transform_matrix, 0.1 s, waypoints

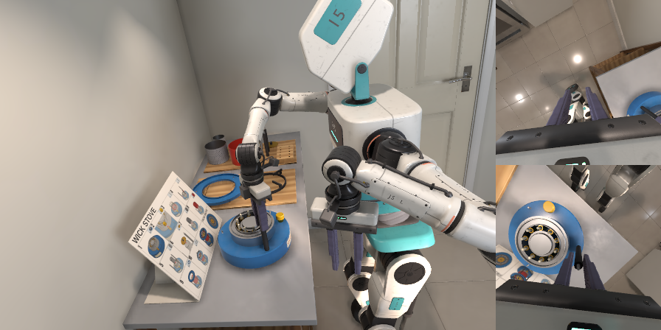R 421 119 170, 0 0 -100, -44 90 0, 24. L 220 420 257, 0 0 -100, 92 -39 0, 37. Base. Camera 335 972 829, 10 -89 -45, -98 -2 -18
right matrix: -0.897 -0.441 0.005 0.421 -0.441 0.897 0.000 0.119 -0.004 -0.002 -1.000 0.170; gripper: 0.024
left matrix: 0.386 0.922 0.002 0.220 0.922 -0.386 -0.001 0.420 0.000 0.002 -1.000 0.257; gripper: 0.037
base: 0.000 0.000 0.000

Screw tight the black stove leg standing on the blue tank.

right matrix: -0.753 -0.658 0.003 0.421 -0.658 0.753 0.002 0.119 -0.004 0.000 -1.000 0.170
left matrix: 0.377 0.926 -0.005 0.220 0.926 -0.377 -0.007 0.421 -0.008 -0.002 -1.000 0.257
